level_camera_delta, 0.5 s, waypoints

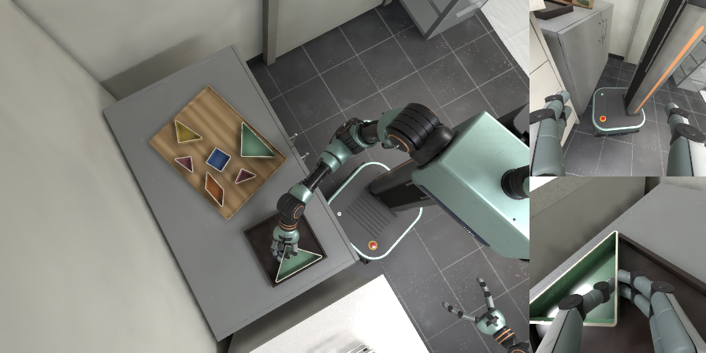R 68 1345 -61, -8 70 -71, -96 13 24, 0, tips 0 -8 145, 12 6 146, -12 7 146. L 709 1343 -191, -45 53 72, 79 -14 59, 126, tips 0 75 145, 12 -74 147, -12 -74 147. Base. Camera 1393, 0 99 17, 100 0 0

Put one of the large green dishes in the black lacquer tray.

R501509499500500500500t500529481i500478488m500476486 L500500500499499501500 B500500500
